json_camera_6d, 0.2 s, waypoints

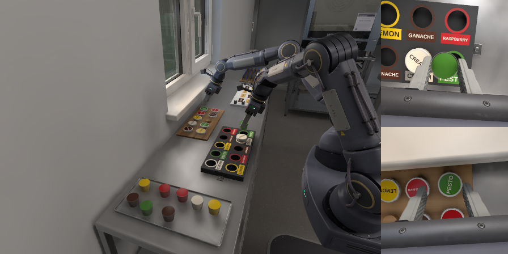R 86 -147 1240, -37 73 58, 36 -46 81, 52. L 241 -20 980, -29 77 57, 37 -46 81, 37. Base. Camera 556, -3 -87 -49
{"right": {"position": [0.086, -0.147, 1.240], "rotation": [-0.857, -0.506, 0.096, 0.361, -0.458, 0.812], "gripper": 0.052}, "left": {"position": [0.241, -0.020, 0.980], "rotation": [-0.883, -0.444, 0.149, 0.367, -0.456, 0.811], "gripper": 0.037}, "base": [0.000, 0.000, 0.000]}

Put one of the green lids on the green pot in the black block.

{"right": {"position": [0.081, -0.153, 1.251], "rotation": [-0.857, -0.507, 0.094, 0.362, -0.460, 0.811], "gripper": 0.052}, "left": {"position": [0.249, -0.029, 0.995], "rotation": [-0.883, -0.446, 0.148, 0.368, -0.460, 0.808], "gripper": 0.035}, "base": [0.000, 0.000, 0.000]}
